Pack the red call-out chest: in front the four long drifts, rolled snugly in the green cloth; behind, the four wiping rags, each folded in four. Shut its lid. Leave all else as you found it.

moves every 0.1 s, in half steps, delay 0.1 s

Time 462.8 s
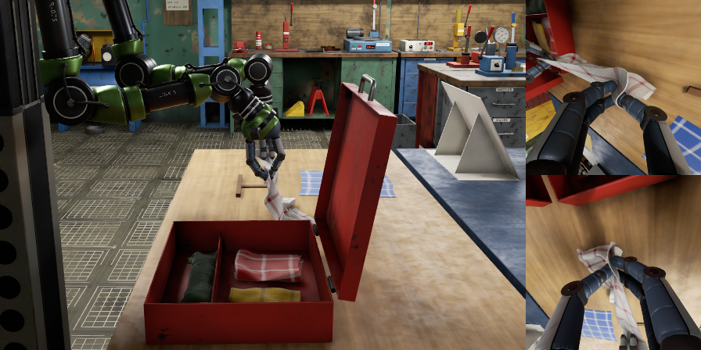C516 R500601606515599499401515509000t500495646i512505646m488505648e393552578 L500602657510580442499559581000t500506646i512496647m488498647e408550685

R447546498 L448546500489500501500
R446546500501498498500 L448546500489500501500
R449544498 L448544500489502501500
R446544500501500498500 L448544502489502501500
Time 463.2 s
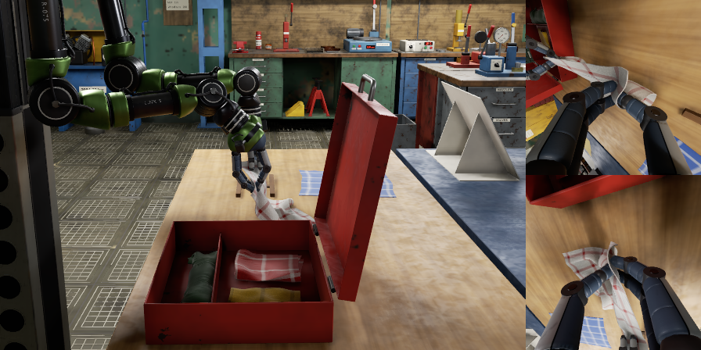C516 R492609606516599498402516509000t500495646i512505646m488505648e386552575 L492609657510577436499564577000t500506646i512496647m488499647e400551686

R446542500501500498500 L448542502489502501500
R446542500501500496500 L446542502489500501500
R444540499 L444542501489500503500
R444540499 L444540501489500503500
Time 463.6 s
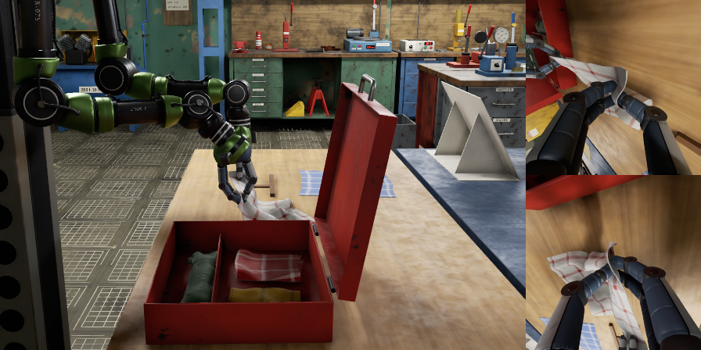C516 R483616606517599499402517509000t500495646i512505646m488505648e379551572 L483616657509573432499569573000t500506646i512496647m488499647e393552687

R442538499499500498500 L444540501489500503500
R442538501499500496500 L444538501491500504500
R442536501 L442538501491500504500
R442536499501500496500 L442536499491500504500
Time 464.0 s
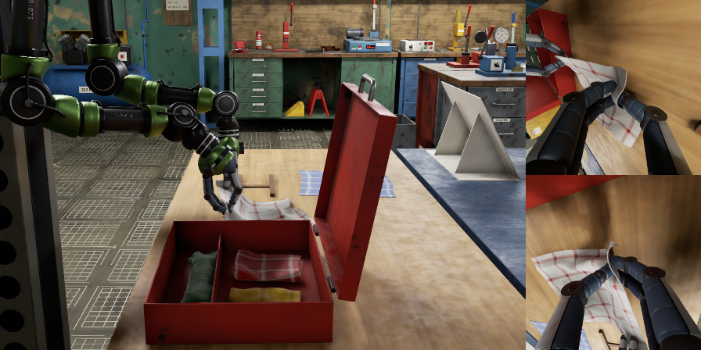C516 R474622606519598498402519509000t500495646i512505646m488505648e374550568 L475623657507568427498573568000t500506646i512496647m488499647e387552687

R451530499 L451530499491500504500
R459524499501500498500 L461522500
R473514501 L475514501495500503500
hold
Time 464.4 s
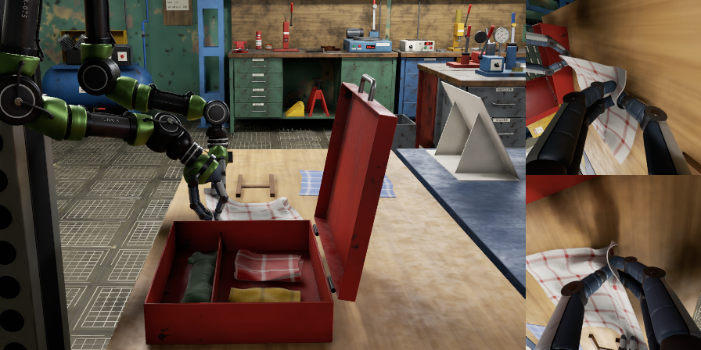C516 R466628606520598499403520509000t500495646i512505646m488505648e370549564 L466628657506565424496576565000t500506646i512496647m488499646e382552687

hold
hold
hold
L498498499
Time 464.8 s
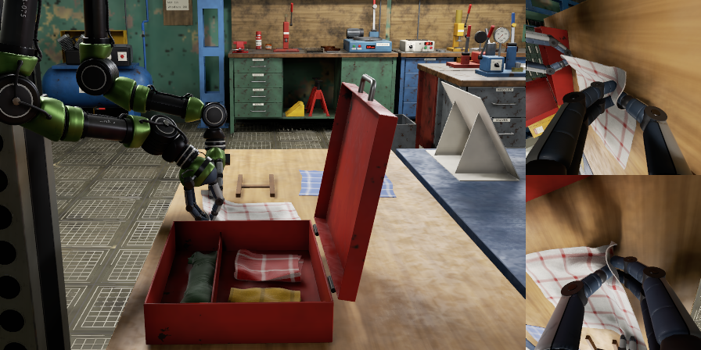C516 R465629606521598498403521509000t500495646i512505646m488505648e369549563 L465629657505564423496577564000t500506646i512496647m488499646e381551687

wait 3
R499500502
hold
hold
R498498499
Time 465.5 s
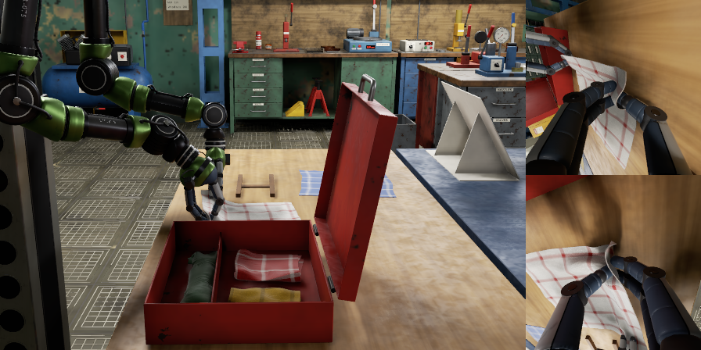C516 R465629607521598498403521509000t500495646i512505646m488505648e369549563 L465629657505564423496577564000t500506646i512496647m488499646e381551687

hold
Rm500485493
R496504499t500510494i500494497m500492495 Lt500489494i500507495m500506496
R494508500t500496498i500506499m500504498 L498498499t500502498i500496498m500494499
R494510500t500486499i500513500m500513499 L498496499t500511499i500488499m500485500
R492510500t500484501i500514501m500515500 Lt500513500i500487500m500485500
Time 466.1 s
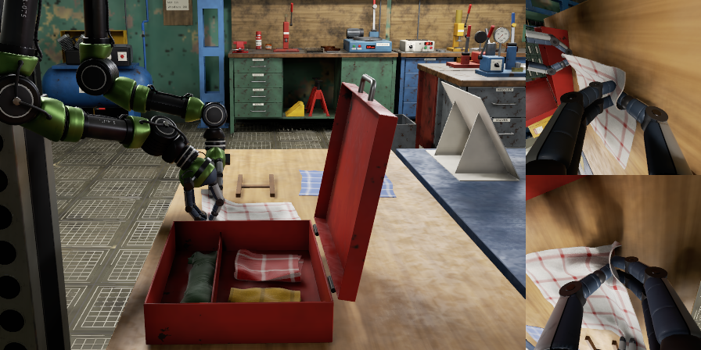C516 R464629607521598498403521509000t500493645i512507646m488507646e369549563 L465629657505564423496577564000t500507645i512494646m488495646e381551687

R494510500t500487501i500511501 L498496499t500512501i500489501m500488501
R494508500t500495500i500505500m500505500 L498496501t500505501i500495501m500495501
R492506500 L499496504
R490502499t500501500 L497498510t500499500
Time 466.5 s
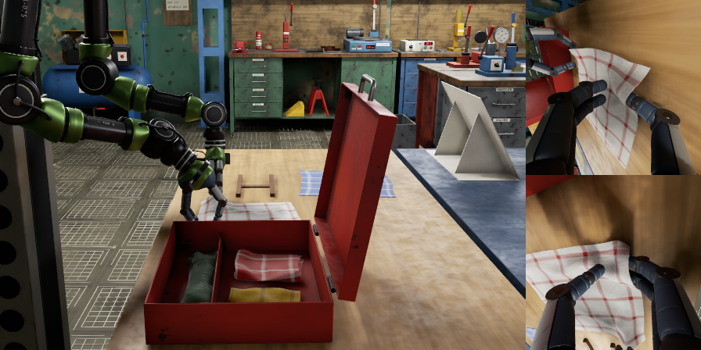C516 R464631607521598498403521509023t500479645i512519646m488519647e369549563 L465629657505564423496577564020t500519645i512483647m488482647e381551687

R482502499 L498498516i500501500
R477498500 L498496524
R471498500 L495494532
R469494500 L494492536
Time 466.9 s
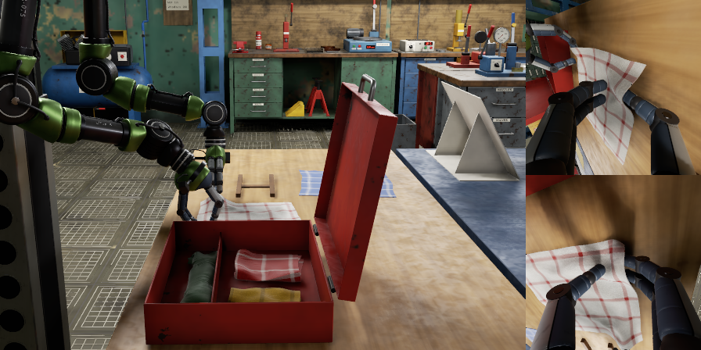C516 R461631607521598498403521509022t500480645i512519646m488519646e368548562 L465628659505564423496577564019t500518645i512483647m488482647e381551687

R469490500 L495488540
R473486501 L497484541
R480488499 L498486531
hold
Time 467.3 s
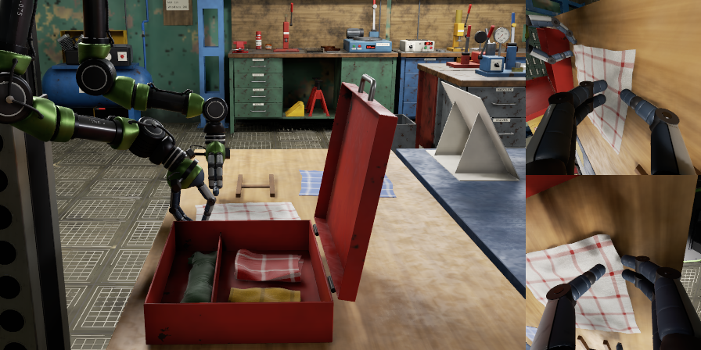C516 R457630607521598498403521509022t500480645i512519646m488519646e367547558 L464626666505564423496577564018t500518645i512483647m488483647e381551686

L498496506
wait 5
L499500502
hold
hold
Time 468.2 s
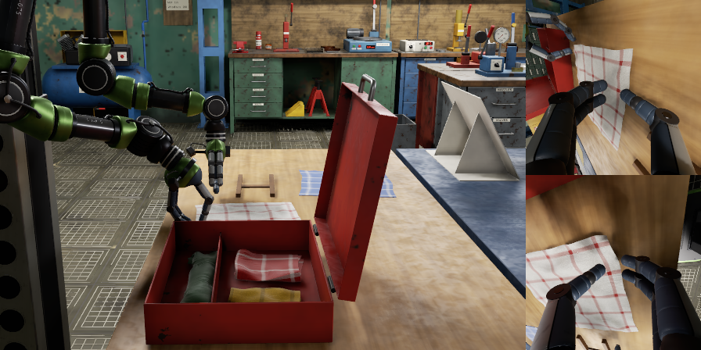C516 R456629606521598498403521509022t500480645i512519646m488519646e366547557 L465626667505564423496577564018t500518645i512483647m488483647e381551686

hold
R500490500t500495500i500504500m500505500 L499490502506506500500t500504500i500495500m500496500
R500478500499498502500t500492500i500507500m500507500 L501480504511510499500t500509500i500490500m500491500
R500464500500498506500t500493500m500507500 L502466507519518499500i500491500
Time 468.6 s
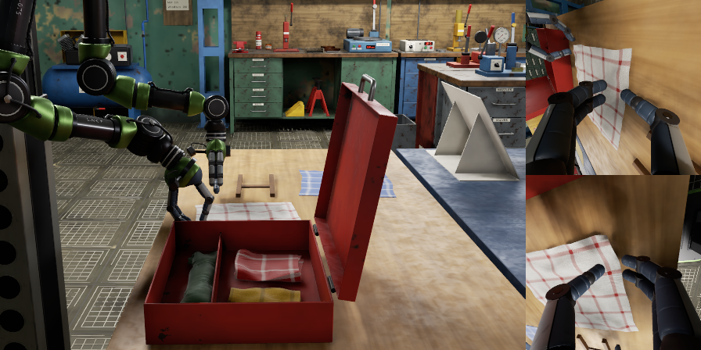C516 R456629606521598498403521509026t500478646i512521646m488521646e366547557 L465625668504565424496576565022t500520645i512481647m488481647e381551686

R500454500500498508500 L504460509525524499500
R504456501500496508500 L505460505528530497500
R506462500500496506500 L506468502528534495500
R515472498500496506500 L506476493527536493500
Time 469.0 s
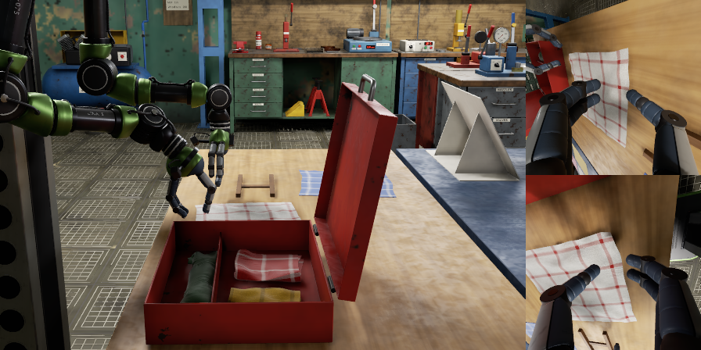C516 R456622607517599499402517507037t500472646i512526646m488527646e365546557 L465620669495575434507567574036t500527645i512474647m488474647e382551686

R521478498500496506500 L510482486525536490500
R532480496500496506500 L512484480525536490500
R540482497501496504500 L515486475524536490500
R549484497501496504500 L516488471524536490500
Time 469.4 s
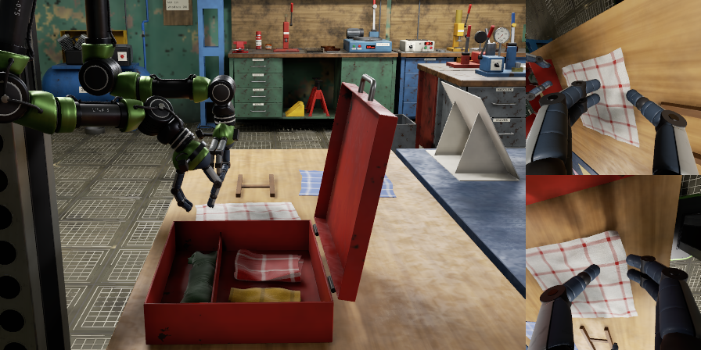C516 R460619606513599499401513505037t500472646i512526646m488527646e365547560 L467617667487584447525554580037t500527645i512474647m488474647e383552687

R551486495501496504500 L519488468524536488500
R553488496499496504500 L522490467524536488500
R554490494499496504500 L522492467524536488500
R551492495499496504500 L521494470524538490500
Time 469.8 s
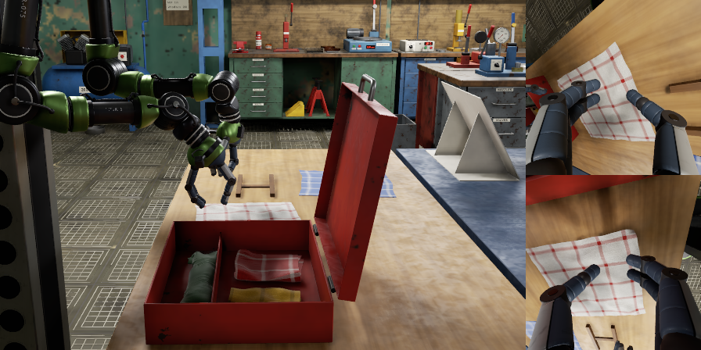C516 R468617605510599500401510503037t500472646i512526646m488527646e369549566 L470615663483591462545541579037t500527645i512474647m488474647e387552687

R549492497501496504500 L522494473524538490500
R542494497500496506500 L521496477522538489500
R540496498501494504500 L520498481518538486500
R535498499499494504500 L519498484512540485500
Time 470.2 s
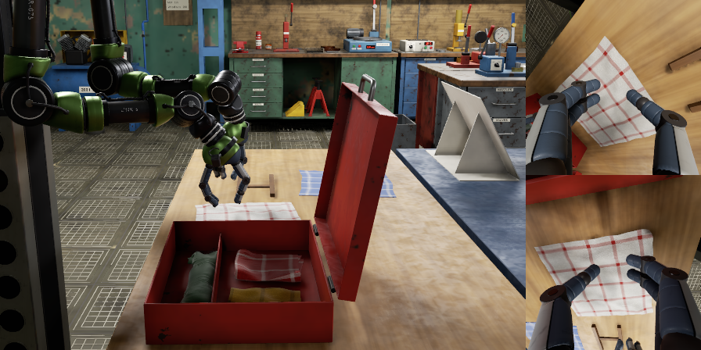C516 R476616605507600500400507500037t500472646i512526646m488527646e375551571 L474615659482596478563528572037t500527645i512474647m488474647e391552686

R531500500499494504500 L520498487510540486500
R531498500499494504500 L520500487508542486500
R529498502499494504500 L520500487508542486500
R529498502501494504500 L520502487506542485500
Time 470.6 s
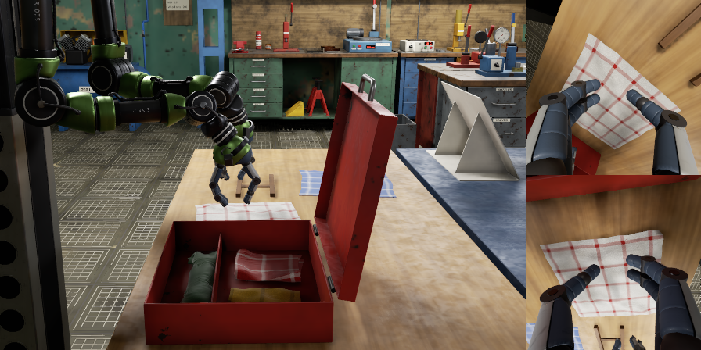C516 R482616605505600500400505497037t500472646i512526646m488527646e381551573 L477615657486598488580519557037t500527645i512474647m488474647e391552686

R528500504501494504500 L520502489506542485500
R526502503501492504500 L522504489506542485500
R526502505 L521504491506542485500
R524502504499494502500 L521506491508542486500
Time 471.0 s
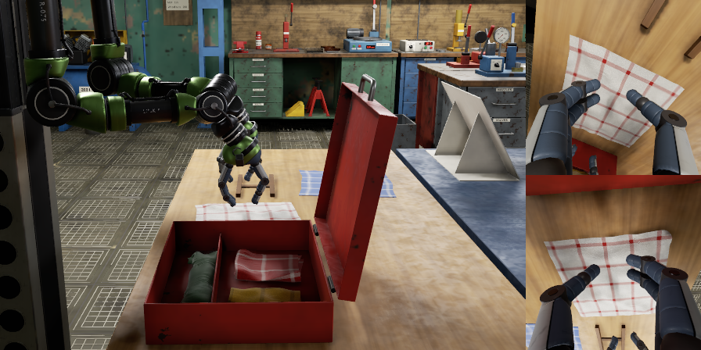C516 R487616605502600500400502493037t500472646i512526646m488527646e386552576 L481616655492599494592510537037t500527645i512474647m488474647e391552686

R521502506499494502500 L521506493506540485500
R519502505499494502500 L518506495506536487500
R514502504499494502500 L516506496505528491500
R508502502
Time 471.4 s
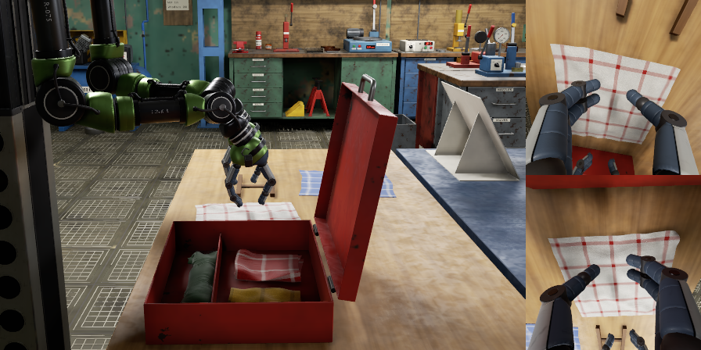C516 R490617606501600500401501490037t500472646i512526646m488527646e390552577 L485617654498600499599502516037t500527645i512474647m488474647e390552686

L504502499501508496500
R499500502500500500500
hold
hold
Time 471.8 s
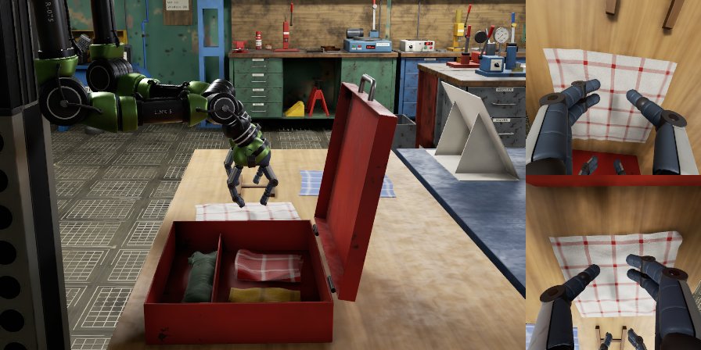C516 R491617606500600500401500489037t500472646i512526646m488527646e392552578 L486617654500600500599500511037t500527645i512474647m488474647e390552687

hold
R496508501 L495508503
R493520504 L493520504
R490536508 L490536508
R487550509 L489548509500502500500
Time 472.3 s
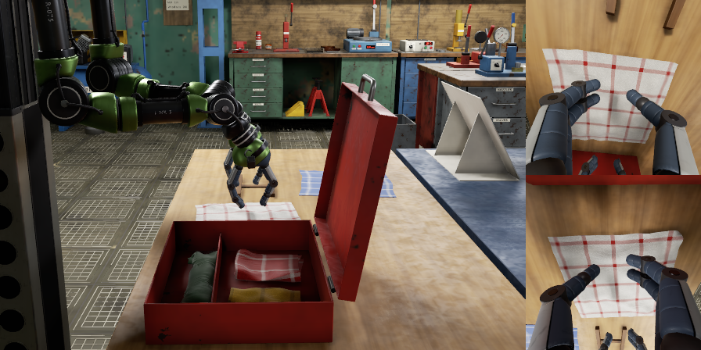C516 R491618607500600500401500489037t500472646i512526646m488527646e392552578 L486619654500600500599500511037t500527645i512474647m488474647e390552687

R490558506 L492558508
R493560504 L495560505
R498552501 L498554501
R498542499 L498542499
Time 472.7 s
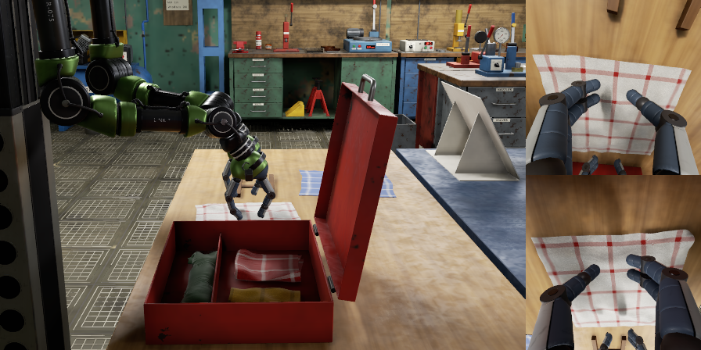C516 R490627608500600500401500489037t500472646i512526646m488527646e392552578 L485627655500600500599500510037t500527645i512474647m488474647e390552687

R498526499 L498526499
hold
hold
hold
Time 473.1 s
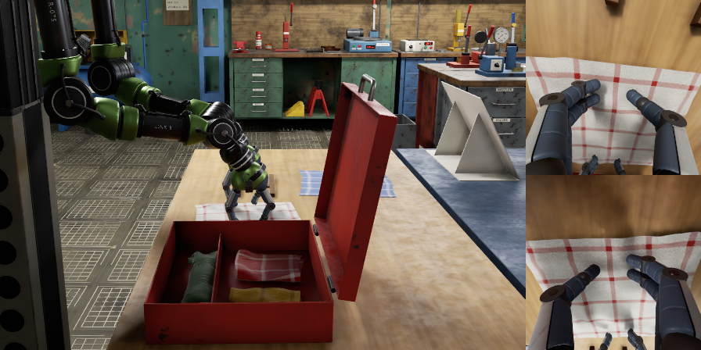C516 R490632608500600500401500489037t500472646i512526646m488527646e394552578 L485633655500600500599500510037t500527645i512474647m488474647e391552686

hold
R498502499 L498500499
R500504500 L498502499
R500506500 L498506499
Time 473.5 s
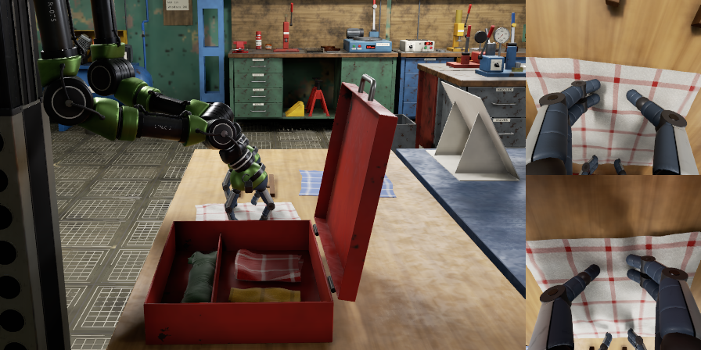C516 R489633608500600500401500489037t500472646i512526646m488527646e394552578 L485633655500600500599500510037t500527645i512474647m488474647e391552686

R499508502 L498510499
R498510501 L500512500
R498510501 L500512500
R498510499 L498510499
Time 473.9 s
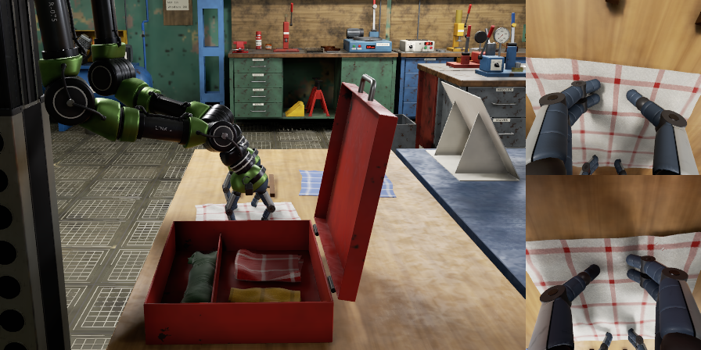C516 R490634608500600500401500489037t500472646i512526646m488527646e394552579 L485635655500600500599500510037t500527645i512474647m488473647e391552686

R498508499
L498510501
hold
Ri500501501m500500501
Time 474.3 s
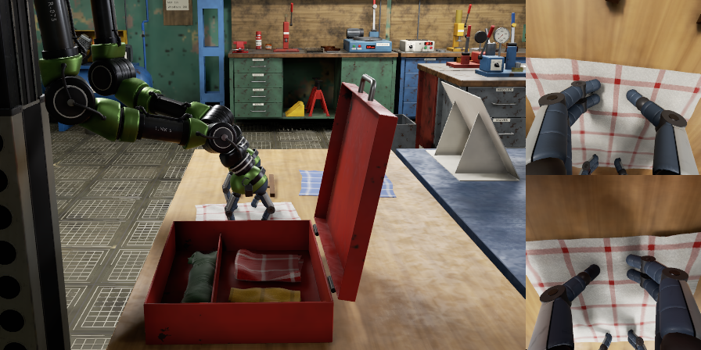C516 R489635608500600500401500489037t500472646i512526646m488526646e395551579 L485635655500600500599500510037t500527645i512474646m488474646e392552686

R498506499500502500500
hold
R498506499
R498506499500500500500i500501501 Li500500501
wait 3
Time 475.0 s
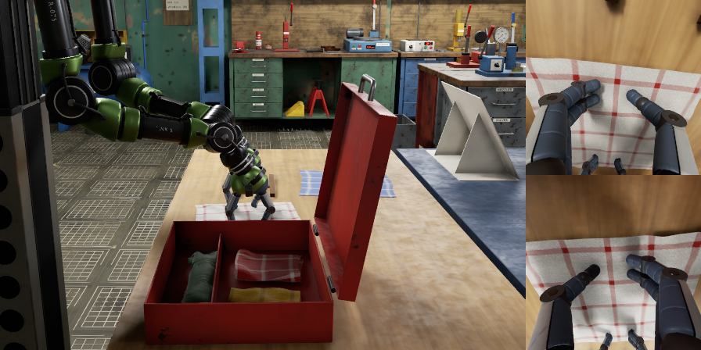C516 R489635608500600500401500489037t500472646i512526646m488527646e395552579 L485635655500600500599500510037t500527645i512474646m488474646e392552685

Rt500505500i500496500m500495500 Lt500495500i500504500m500504500
hold
Rt500505500i500495500
Rt500505500i500496500m500495500 Lt500495500i500504500m500504500
Rt500505500i500496500 Lm500504500
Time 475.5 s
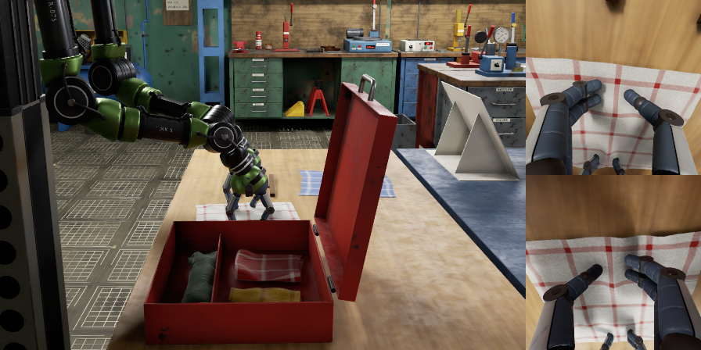C516 R489635608500600500401500489030t500476646i512523646m488523646e395552579 L485635655500600500599500510030t500523645i512476646m488476646e392552685

Rt500505500i500496500m500496500 Lt500495500i500504501
Rt500505500i500496501m500496501 L496508501t500495500m500504501
Rt500505500i500496501m500496501 Lt500495500i500503501
Rt500505500i500496501m500496501 Lt500495500i500504500m500504500
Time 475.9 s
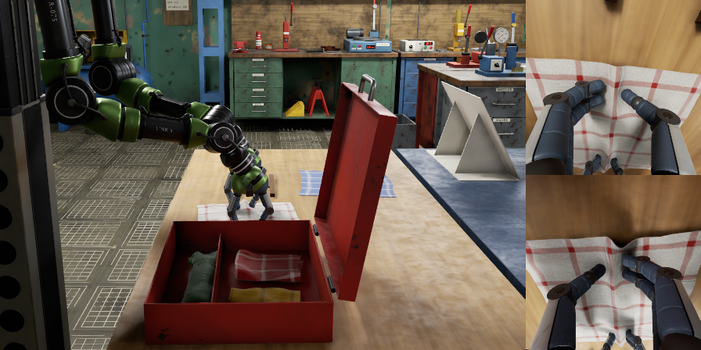C516 R490635608500600500401500489021t500481646i512519646m488519646e395552579 L485635655500600500599500510023t500519645i512479646m488479646e392552686

Rt500505500i500495500m500495500 Lt500495500i500504500m500504500
Rt500505500i500495500m500495500 Lt500495500i500504500m500504500
Rt500506500i500495500m500495500 Lt500495500i500504501m500504501
Rt500506500i500495500m500495500 Lt500495500i500503501m500504501
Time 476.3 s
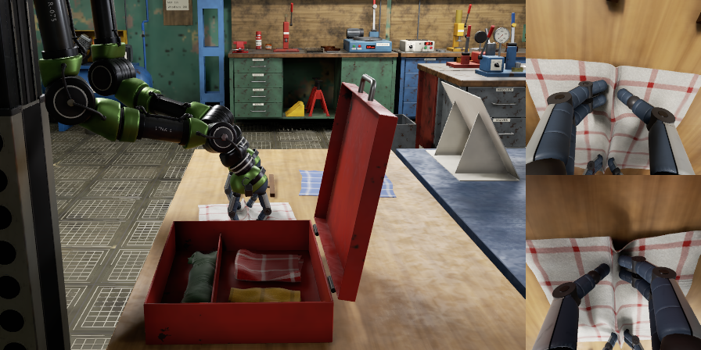C516 R489635608500600500401500489010t500487646i512514646m488514647e395552579 L485635655501600500599499510013t500514645i512483646m488483646e392552686

Rt500506500i500495500m500495500 Lt500495500i500504501m500504501
Rt500506500i500495500m500495500 Lt500495500i500504500m500505500
Rt500506500i500495500m500495500 Lt500495500i500504500m500505500
Rt500507499i500495500m500494500 Lt500495500i500504500m500505500
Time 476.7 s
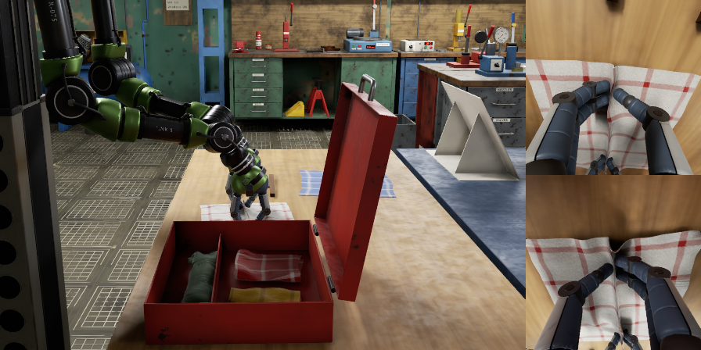C516 R490635608501600500401501489000t500492646i512509647m488509647e395552579 L485635655500600500599500510003t500508646i512488646m488488646e392552686

Rt500502498i500493499m500493499 Lt500495500i500504500m500504500
Rt500507497i500495498m500495498 Lt500499500i500504500m500505500
Rt500514494i500490496m500490496 Li500505500m500501500
Rt500521490i500487493m500487493 Li500506500
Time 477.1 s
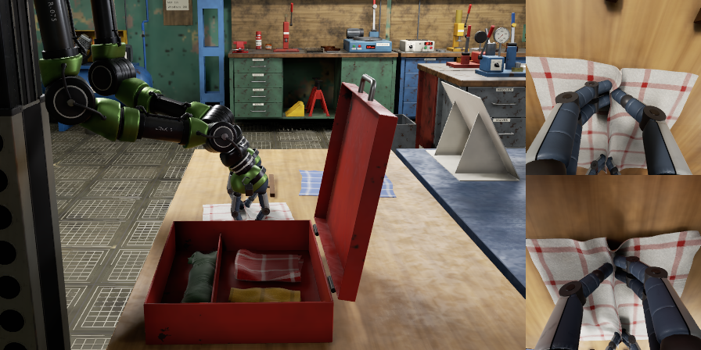C516 R490634608501600500401501489000t500491647i512508648m488508648e395552579 L485635655501600500599499510000t500506647i512490647m488490647e392552686

Rt500522489i500485493m500485493 Li500503500
Lt500492497i500504498m500506498
Lt500486493i500509496m500511496
Lt500482490i500512494m500514494
hold
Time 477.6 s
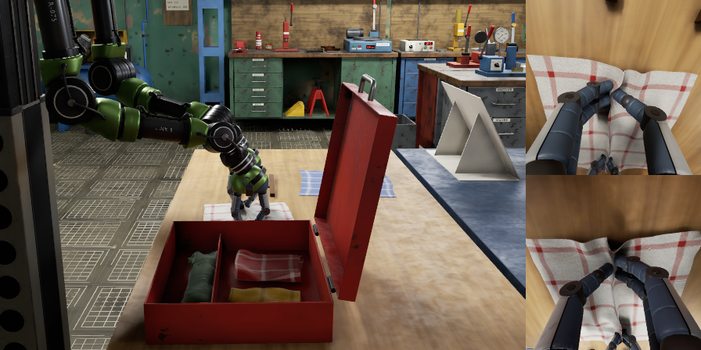C516 R490634608501600500401501489000t500492647i512509647m488508647e395552579 L485635655501600500599499510000t500506646i512492647m488491647e392552686

hold
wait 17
R494498498 L495498503
R494484498 L493486502
R494466498 L496466501
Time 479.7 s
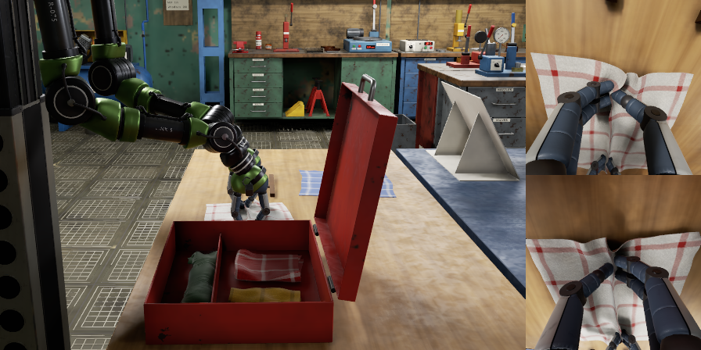C516 R490634608500600500401501489000t500492647i512509647m488508647e395552579 L485635655500600500599500510000t500505645i512492646m488492646e392552686

R498446499 L496446499
R496434499 L496434499
R498430499 L498430499
R500430500 L500430500
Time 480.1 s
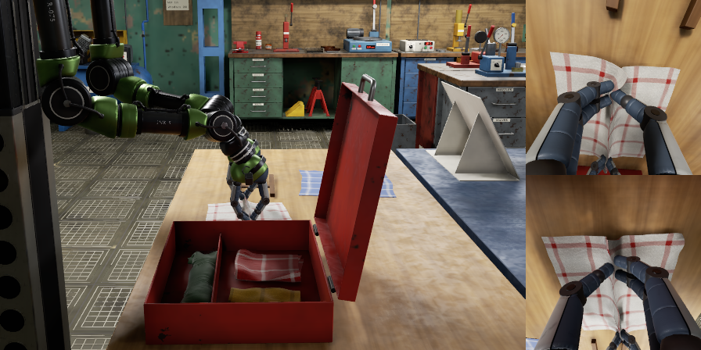C516 R490626608500600500401500489000t500492647i512509647m488508647e392552578 L485627655501600500599500510000t500505645i512492646m488492646e390552687

R504430501 L504432501
R508432502 L508432502
R510432501 L510434503
R514434502 L514434502
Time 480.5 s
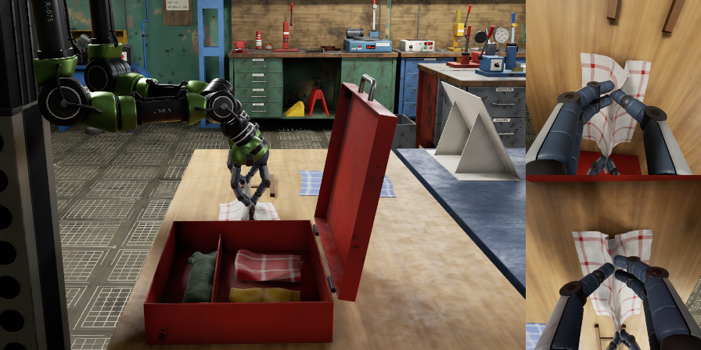C516 R490615608500600500401500489000t500492647i512509647m488508647e391552577 L485616655500600500599500510000t500505645i512492646m488492646e388552687

R518434503 L516434502
R526436503 L526436503
R536440504 L534440505
R545448504 L545448504
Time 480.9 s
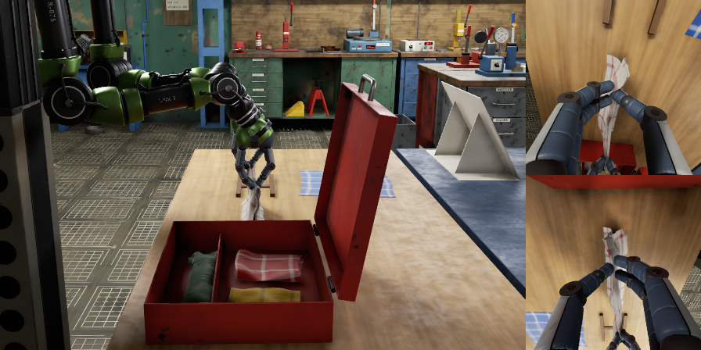C516 R494605608500600500401500489000t500492647i512509647m488508647e394552578 L489605656500600500599500510000t500505645i512492646m488492646e390552686

R550460505 L550460505
R556474507 L556474507
R560486508 L560486508
R562492507 L564492507
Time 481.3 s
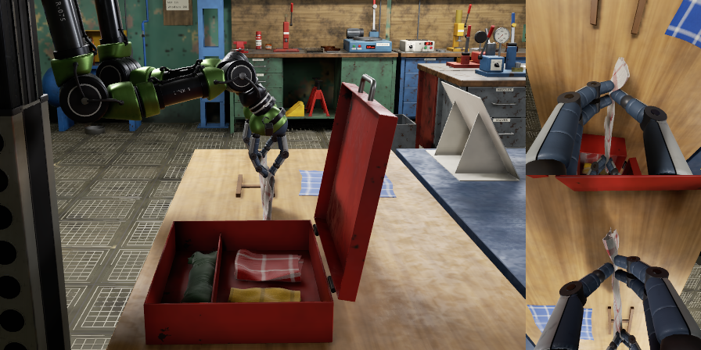C516 R502599609500600500401500489000t500492647i512509647m488508647e401551581 L497599656500600500599500510000t500505645i512492646m488492646e397551684

R564496507 L566496508
R564502507 L564502507
R562510507 L562508507
R552514506 L550514505
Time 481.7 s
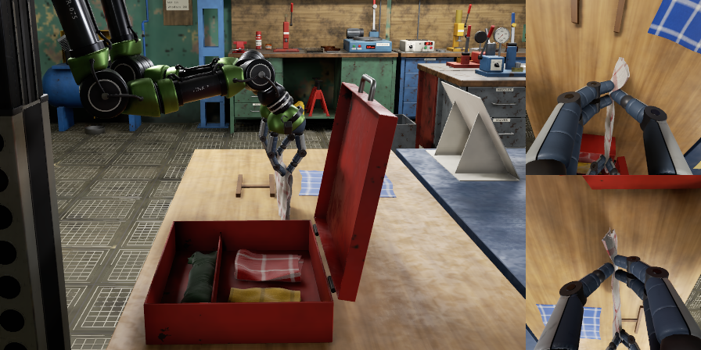C516 R513599610500600500401500489000t500492647i512509647m488508647e411549583 L508599658500600500599500510000t500505645i512492646m488492646e407550681

R538516504 L538516504
R522510502 L522512502
hold
hold
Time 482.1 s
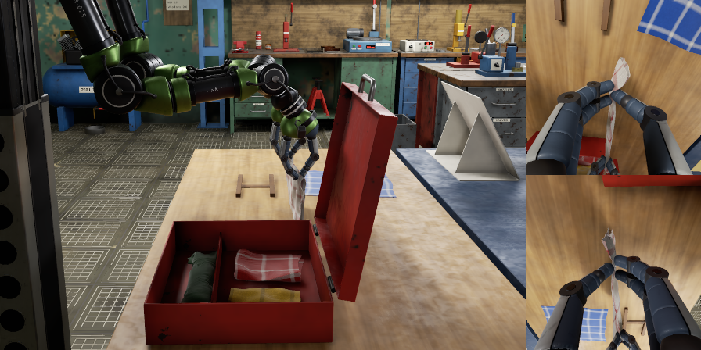C516 R520601611500600500401500489000t500492647i512509647m488508647e418547585 L515602658500600500599500510000t500505645i512492646m488492646e413548680

hold
hold
hold
hold
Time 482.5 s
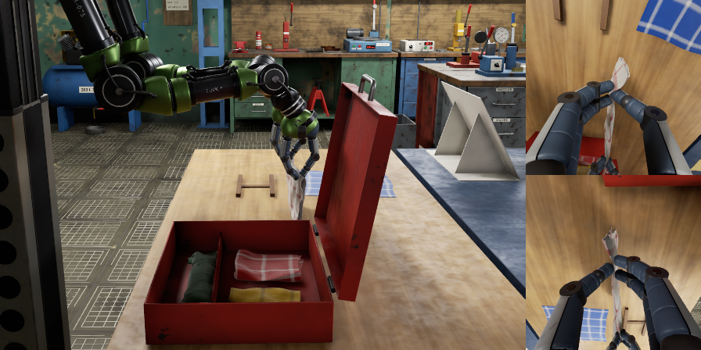C516 R520601611500600500401500489000t500492647i512509647m488508647e419547585 L515602658500600500599500510000t500505645i512492646m488492646e414548680

hold
L498498501
hold
hold
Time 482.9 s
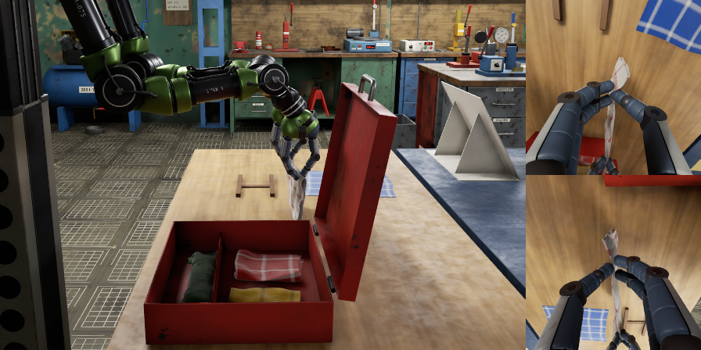C516 R520601611500600500401500489000t500492647i512509647m488508647e419547585 L515602658500600500599500510000t500505645i512492646m488492646e414548680

hold
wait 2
R492504500501500498500 L492504498501500498500
R485510500501500496500 L486508498501500496500
R476518498500500494500 L476516498502500494500
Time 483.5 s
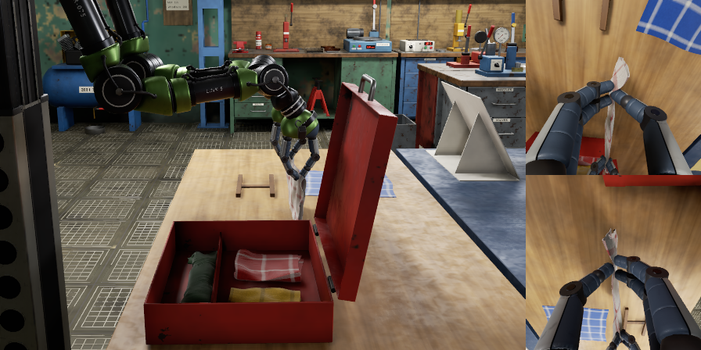C516 R519601611500600500401500489000t500492647i512509647m488508647e419547585 L515602658501600500599499510000t500505645i512492646m488492646e413548680

R469522498500500492500 L469522498500500492500
R464528496501500490500 L464528496501500490500
R464530496501500490500 L464530496501500490500
R464532496501500490500 L464532496501500490500
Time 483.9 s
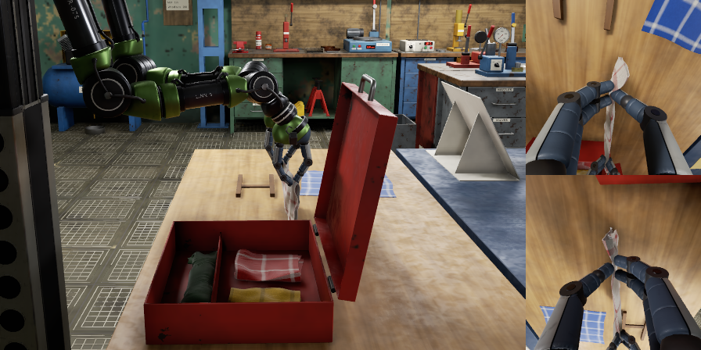C516 R515605611505600500401505489000t500492647i512509647m488508647e413548584 L510606658505600500599495510000t500505645i512492646m488492646e408550681

R466532497501500490500 L466534497501500490500
R466534495501500488500 L466534495501500488500
R466534495501500488500 L466534497501500488500
R466534497503500488500 L466532495501500488500
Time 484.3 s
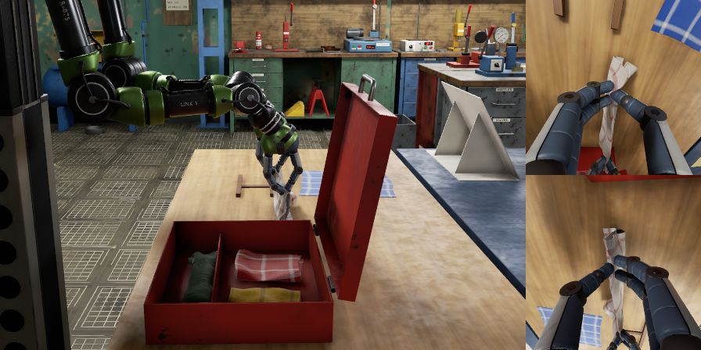C516 R510611610511599501401511489000t500492647i512509647m488508647e405550582 L505611657511599501599489510000t500505645i512492646m488492646e401551683

R466532497503500490500 L466532497501500490500
R466532497503500490500 L464532496501500490500
R464532496501500490500 L464532496501500490500
R464532496501500488500 L464532496501500490500
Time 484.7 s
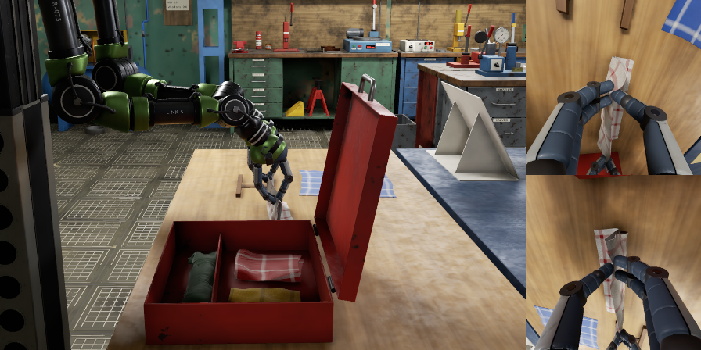C516 R505616609516599502402517489000t500492647i512509647m488508647e398551580 L500617657517599501598483510000t500505645i512492646m488492646e394552685

R464530496501500488500 L464532496501500488500
R462532496501500488500 L464532496501500488500
R462530496501500490500 L464532496501500488500
R462530496501500490500 L464530496501500490500
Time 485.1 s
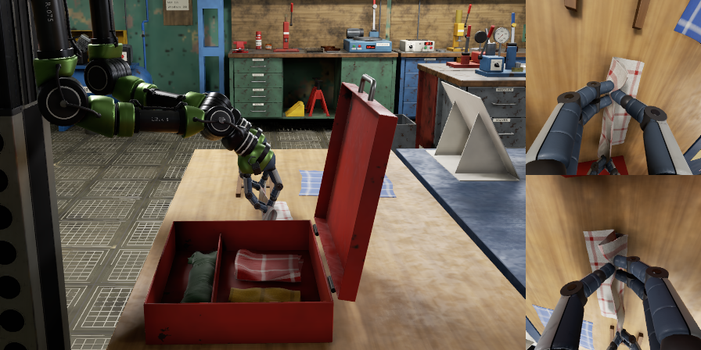C516 R499621609523597503403523490000t500494647i512509647m488508647e391552577 L494622656523597502597477510000t500505645i512492646m488492646e388552687

R462530496501500490500 L462530496501500490500
R462528496501500488500 L462528496501500490500
R460528495501500488500 L460526495501500490500
R459524497501500490500 L460524495501500490500
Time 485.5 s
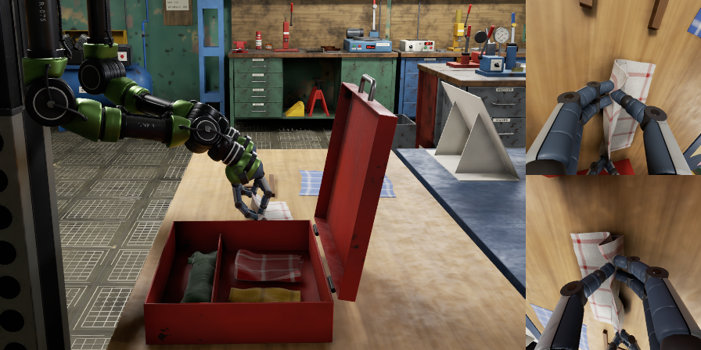C516 R494626608529596503405529490000t500494647i512509647m488508647e385552575 L489627656529596503595471510000t500505645i512492646m488492646e384552690

R457524497503500490500 L458524495501500490500
R457522497503500490500 L457522497501500490500
R458522495503500490500 L458520495501500490500
R464516496500500492500 L462516496500500492500
